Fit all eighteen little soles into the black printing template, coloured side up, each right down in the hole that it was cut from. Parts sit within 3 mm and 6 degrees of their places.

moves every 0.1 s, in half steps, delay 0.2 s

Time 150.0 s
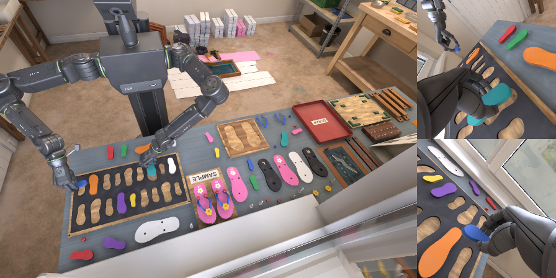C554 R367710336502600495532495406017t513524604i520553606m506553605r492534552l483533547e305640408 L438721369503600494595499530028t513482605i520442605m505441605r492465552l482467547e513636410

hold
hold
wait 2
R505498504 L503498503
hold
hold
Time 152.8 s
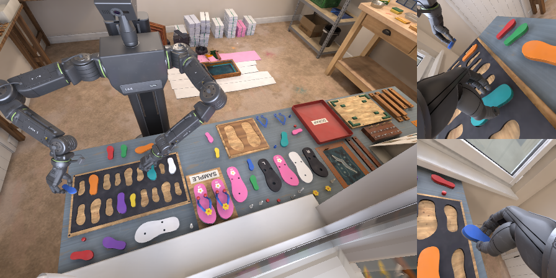C554 R360710334502599490454492412017t513524604i520553606m506553605r492534552l483533547e310642400 L438725370501600497595500530034t513485605i520439605m505438605r492465552l482467547e512642410

L559432572503566499500r500500502l500500501
R501498503 L569464586503582499500l500500501e565530555
L573484592503588499500r500500502l500500502e553526549
L574494595504590499500e542524543
L574498595504590499500e532516535
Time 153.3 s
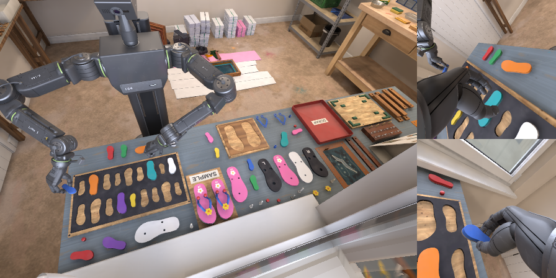C554 R360710334502599490453492412017t513524604i520553606m506553605r492534552l483533547e311641399 L449710383501600497599499486032t513483605i520438605m505439605r492466555l482467549e527640420

L574500595504590499500e527510531
L575500593504590499500e524500528
L577500593504590499500e518488521
Re501500498 L574500590505586498500e510464512
L562500575505572498500e501454503
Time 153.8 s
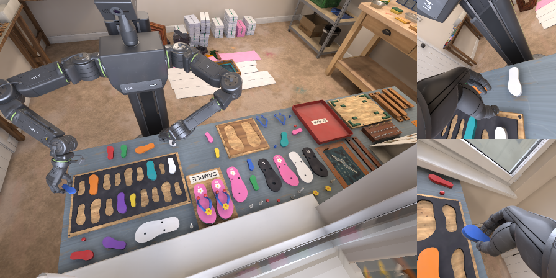C554 R360710334502599490453492412017t513524604i520553606m506553605r492534552l483533547e311641399 L464710402500600498571499430032t513483605i520438605m505439605r492466556l482467550e533641428

L546500557505554498500e497452497
L528500534503532499500
hold
hold
hold
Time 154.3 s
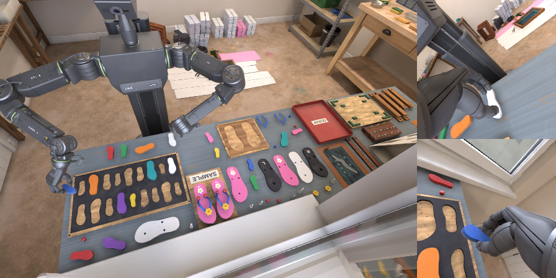C554 R360710334502599490453492412017t513524604i520553606m506553605r492534552l483533547e311641399 L473710412500600500542500409032t513483605i520438605m505439605r492466556l482467550e534634429

hold
hold
B500503500
B501509500
B503516500
L505500504 B504523500
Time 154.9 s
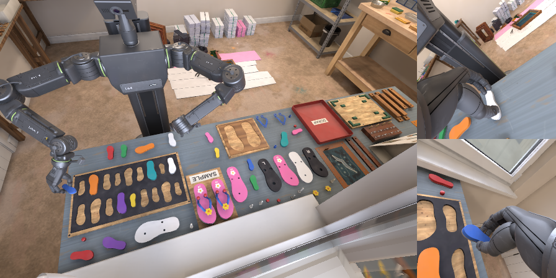C554 R360710334502599490453492412017t513524604i520553606m506553605r492534552l483533547e312641400 L474710413500600500541500409032t513483605i520438605m505439605r492466556l482467550e535634429

B504530500
B505536500
B506541500
B507547501
B507552501
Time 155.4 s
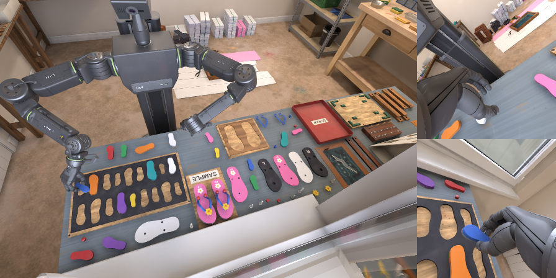C554 R375710336502599490453492412017t513524604i520553606m506553605r492534552l483533547e324641401 L488710415500600500542500409032t513483605i520438605m505439605r492466556l482467550e547634431

B508557500
B509561500
B509565500
B510568501
B510571500
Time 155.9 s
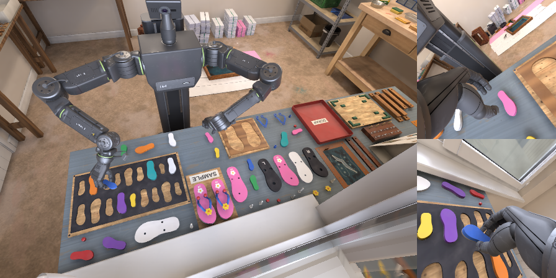C554 R408710341502599490453492412017t513524604i520553606m506553605r492534552l483533547e359641406 L521710420500600500542500409032t513483605i520438605m505439605r492466556l482467550e582634436

B511573500
B510574500
B511575501
B511575501
B511575501
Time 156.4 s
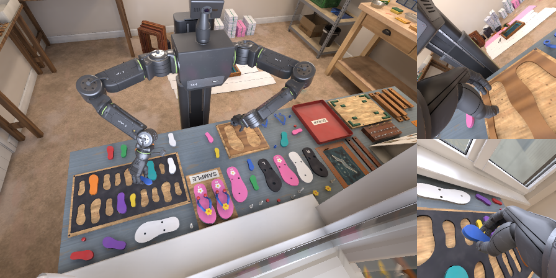C554 R446710347502599490453492412017t513524604i520553606m506553605r492534552l483533547e397641412 L559710426500600500542500409032t513483605i520438605m505439605r492466556l482467550e620634442

Rt501504500i499497499m499499500 B510574500
B510572500
B510570500
B510567501
B509564500
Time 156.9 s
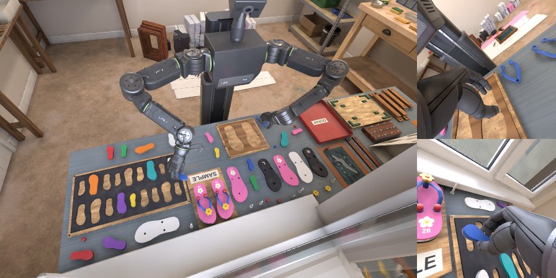C554 R485709353502599490453492412017t513524605i519553606m505553606r492534552l483533547e435641418 L598710432500600500542500409032t513483605i520438605m505439605r492466556l482467550e658634448

B508559500
B508555500
B507550501
B506545501
B505539500
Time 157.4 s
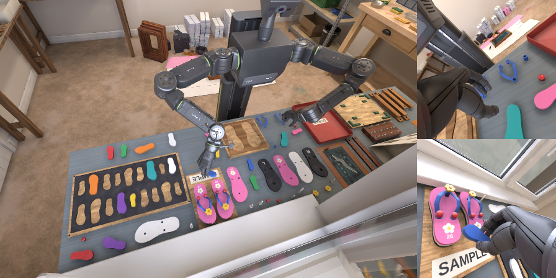C554 R515709357502599490453492412017t513524605i519553606m505553606r492534552l483533547e466641423 L628710437500600500542500409032t513483605i520438605m505439605r492466556l482467550e689634453

B505533500
B504526500
B503520500
B502513500
B501507500
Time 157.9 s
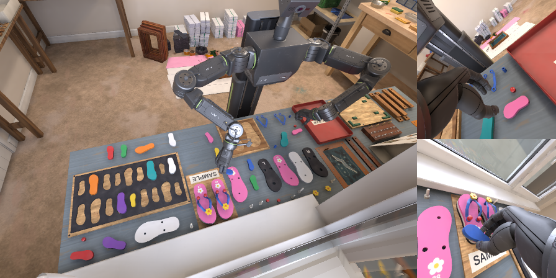C554 R532709360502599490453492412017t513524605i519553606m505553606r492534552l483533547e482641425 L645710440500600500542500409032t513483605i520438605m505439605r492466556l482467550e705634456

hold
hold
Rt500504498i500498499
hold
hold
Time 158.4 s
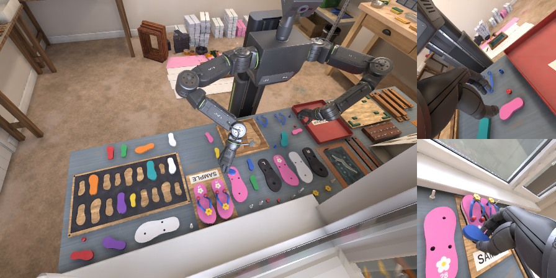C554 R533710360502599490453492412017t513524605i519553606m505553606r492534552l483533547e484641425 L646710440500600500542500409032t513483605i520438605m505439605r492466556l482467550e707634456

hold
hold
R490498499500504500500 L508526503
R474498495500510500500 L514554503
R451498489499520497500 L518584502
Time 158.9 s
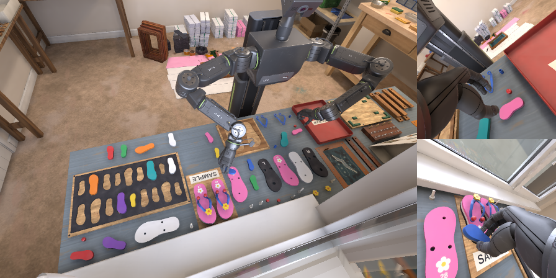C554 R533710360502599490453492412017t513524604i520553605m505553606r492534552l483533547e484641425 L646710440500600500542500409032t513483605i520438605m505439605r492466556l482467550e706634456

R430498483499528497500t500503500m501498499 L518598504e490550488
R416500479499532496500 L511588504
R411500477499534496500 L508566503t499496500i500503500m500503500
R409498476499536496500 L501542503t499494500i500505500m500505500
R408498478499536497500 L501526503t500494500i500506500m500505500
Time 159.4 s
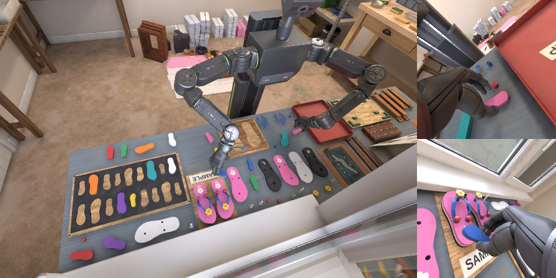C554 R519710356503599489438493422017t513523605i520553605m506553605r492534552l483533547e481641429 L649728440500600501542500409030t513482605i520439605m505440605r492466556l482467550e705643454

R408498478499536497500 Lt500494500i500506500m500506500
R411498477499536497500 Lt500497500i500506500m500506500
R411496477499536496500 Lt500500499i500504500m500500499
R411498477499536496500 Lt501494498i499502499m500502498r500500499l500500499
R411502477499536496500 Lr500500498l500500498
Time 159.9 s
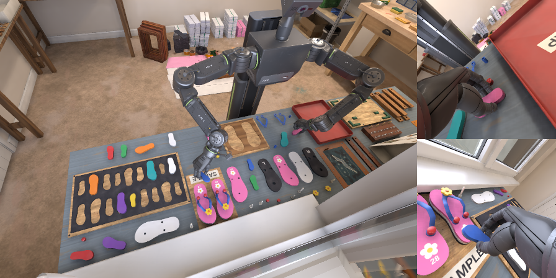C554 R500710351503599489420495441017t512523605i520553605m506553605r492534552l483533547e480641431 L649731440500600500542500409020t512478605i520446606m505445606r492466556l482467550e704645454

R409508476499536496500e511500483 Lt501493499m500503500r500500497
R409520476501534496500e516498474 L501486503l501500498
R413534477501534496500 L501470503
R428550481501528498500 L501446503
R447558487500522500500 L501424498500498500500e514454514
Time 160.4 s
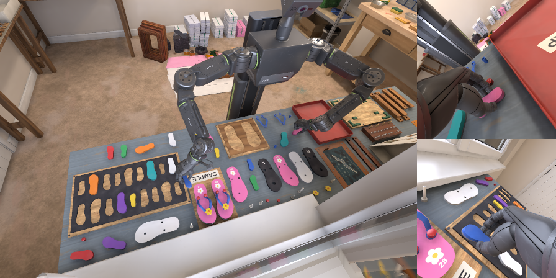C554 R481713346504599489407499463017t512523605i520553605m506553605r492534552l483533547e482641428 L649729440500600500542500409018t513476605i520445605m505445606r492466553l482467548e705644454

R470546496 L494408487500490500500e512446513
L487402472498476499500e509450512
L475424444496454501500e501462503
R501500503498500499500 L465452420496434501500t499496499i500503500m500503499r500499499l500499499
L457478402494420500500
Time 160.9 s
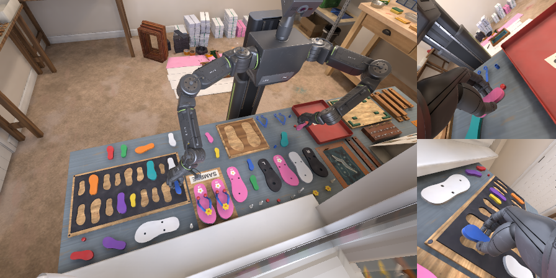C554 R474721344503599489404500472017t512523605i520553605m506553605r492534552l483533547e486643423 L647712436501600499552499415018t513476605i520445605m505445606r492466553l482467547e707635457

L454492392493414502500
Rt501505499i500499500m499498499 L452498391492414504500e479504475
L452500391490412503500e476500472
R501496503 L452500391490412503500e471492468
L452498391490412505500e466488464
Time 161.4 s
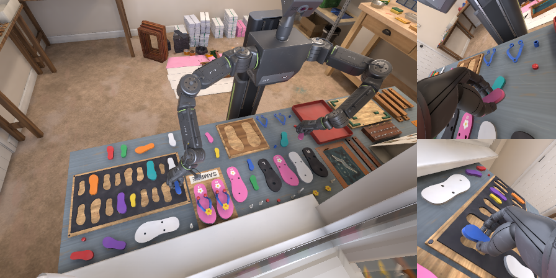C554 R474722344503599488404500472017t513524605i520553605m505553605r492534552l483533547e486643423 L639710417502600496588497452018t512476605i520446606m506445606r492465552l482466546e705635454

L452500390490412505500e460478462
L455500395489414507500e452472457
L461500412490430505500
L472498437492448506500
L485498465492470504500
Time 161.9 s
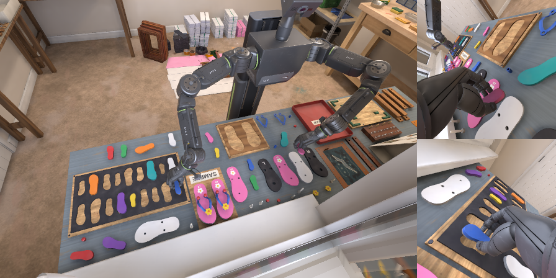C554 R474721344503599488404500472017t513524605i520554605m505553605r492534552l483533547e486643424 L628710392503600492599498517018t512476605i520446606m506445606r492465552l482466546e695630445

L493500485
L499500496
hold
hold
hold
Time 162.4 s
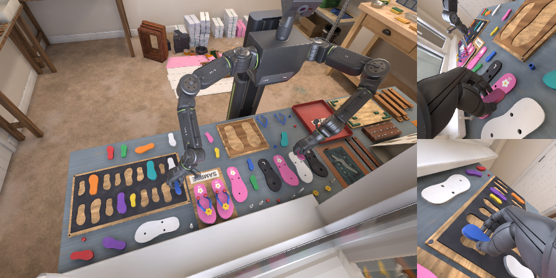C554 R474721344503599488404500472017t513524605i520554605m505553605r492534552l483533547e486643424 L626710387503599489596500529018t512476605i520446606m506445606r492465552l482466546e692627442

R499514508
R500530513498502499500
R500534513
R499528508498502499500
R500516506
R499508508
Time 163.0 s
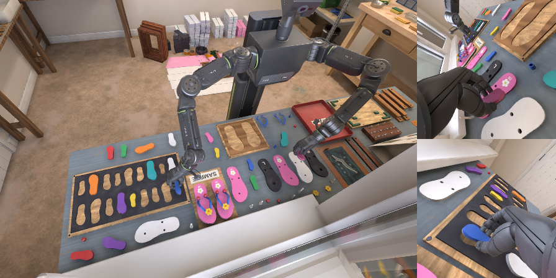C554 R474725345504599488404500472017t513524605i520554605m505553605r492534552l483533547e486644423 L626710387503599489596500529018t512476605i520446606m506445606r492465552l482466546e692627442

R499502508504500501500
R499500510508500503500
R501502504513500505500 Lt501495499i500502499
R502502501517500506500t499503500m500499500
R503502499515500505500t499501500i500499500
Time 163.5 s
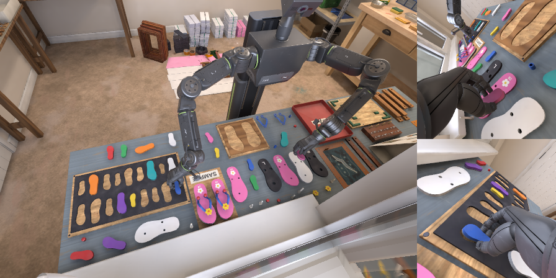C554 R473728346503599490404500473016t513524605i520554605m505553605r492534552l483533547e487645422 L626710387503599489596500529018t512476605i520446606m506445606r492465552l482466546e692627442

R503502497511500504500t499499500i500501500m500501500
Rt500499500i500502500
R502496501504500501500t500498500i500503500m500503500
R501480503t500497500i500503500m500503500
R504458501500498500500i500501500m500502500
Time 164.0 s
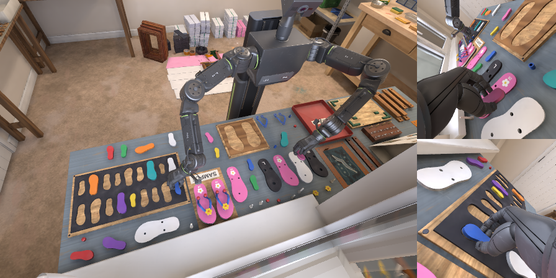C554 R474728346500600498404500473019t513523605i520555606m505554605r492534552l483533547e490646419 L626710387503599489596500529018t513476605i520446605m506445606r492465552l482466546e692627442

R518420502500484500500t500494500i500506500m500507500r500500501l500500501
R535394504500468500500i500505500m500506500r500500502 L501498504
R547402506502456501500t500497500l500500501
R549430505502454501500r500500502l500500501
R537464505502466501500l500500501
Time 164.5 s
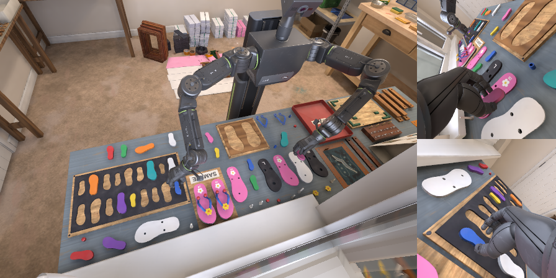C554 R477716346500600499407500463032t513517605i520561606m505561605r492534553l482533548e484641425 L626710387503599489596500529018t513476605i520446605m506445606r492465552l482466546e692627442

Rl500500501
R508494503500492500500r500500501l500500501
hold
Rl500500501
hold
